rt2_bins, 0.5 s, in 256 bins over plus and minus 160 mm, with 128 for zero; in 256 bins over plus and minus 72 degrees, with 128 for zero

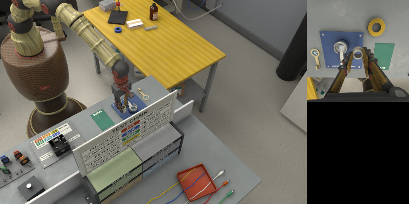R 650 350 81, -1 -1 -100, 27 -96 1, 28. Base. Camera 1528 52 1261, -55 30 -78, 44 90 4

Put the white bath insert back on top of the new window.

0 125 171 128 128 128 134 207 128 128 128
